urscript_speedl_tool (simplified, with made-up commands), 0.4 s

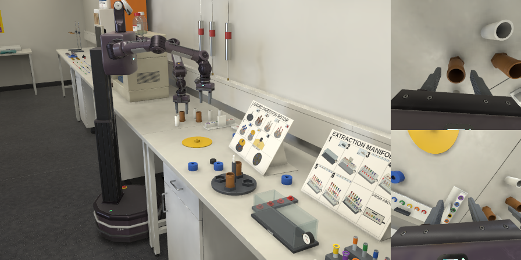R 49 612 2377, 0 100 0, -86 0 52, 52. L -113 742 2601, 0 100 0, 93 0 -36, 62. Base. Camera 810, -1 32 95, 100 2 0

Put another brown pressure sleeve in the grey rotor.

right: speedl(in_tool([0.000, 0.000, 0.000, 0.00, 0.00, 0.00]), a=5)
right: rq_move(135)
left: speedl(in_tool([0.000, -0.001, 0.000, -0.01, 0.00, 0.00]), a=5)
left: rq_move(204)
set_base([0.000, 0.000, 0.000])
